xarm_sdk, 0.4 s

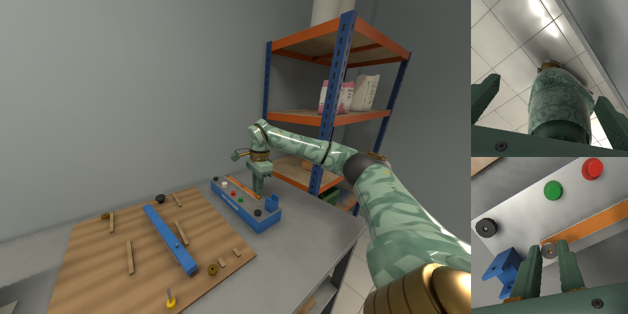R 518 -485 106, 0 0 -100, 90 -43 0, 19. L 331 350 63, -7 -1 -100, 49 -87 -3, 110. Base. Head -46 20. Camera 223 -67 420, 65 -67 -35, -72 -70 0
right.set_servo_cartesian([517.6, -484.6, 106.1, 179.8, -0.1, 64.4])
right.set_gripper_position(146)
left.set_servo_cartesian([330.6, 349.9, 63.1, -178.3, 3.8, 29.7])
left.set_gripper_position(850)
base.move(0.0, 0.0, 0.0)
head.move(-45.8, 20.3)

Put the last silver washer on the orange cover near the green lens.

right.set_servo_cartesian([515.1, -490.2, 98.3, 179.8, -0.1, 64.4])
right.set_gripper_position(101)
left.set_servo_cartesian([330.4, 349.9, 63.1, -178.2, 3.7, 29.7])
base.move(0.0, 0.1, 0.0)
